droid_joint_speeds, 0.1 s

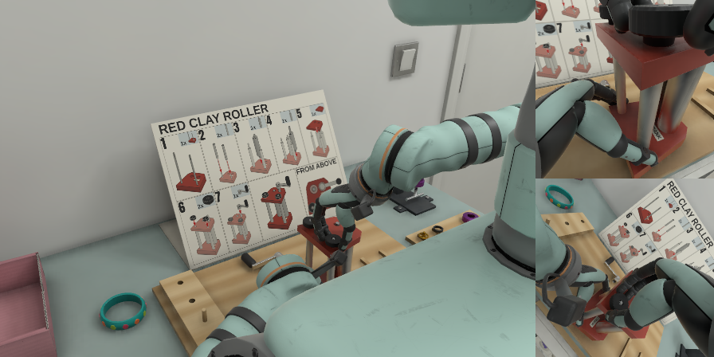R joints 61 70 -65 137 71 -89 100, 397 -173 159, -1 -1 -100, 98 19 -1, 26, tips 13 20 105, 18 58 105, 3 58 106. L joints 38 3 -56 85 21 -60 107, 435 -176 36, -1 -68 -74, -100 -1 2, 76, tips 15 6 104, 20 -81 107, 5 -84 107. Torso joints 323. Base. Camera -91 240 614, 76 -45 -48, -51 -86 0

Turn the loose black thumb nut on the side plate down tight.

[-0.04, 0.35, 0.03, -0.47, 0.95, 1.71, -3.50, 0.60, 0.000, 0.000, 0.000, 0.000, 0.000, 0.000, 0.000, 0.000, 0.000, 0.00, 0.00, 0.00, 0.00, 0.00, 0.00, 0.00, 0.25, 0.000, 0.000, 0.000, 0.000, 0.000, 0.000, 0.000, 0.000, 0.000, 0.000, 0.000, 0.000, 0.00]
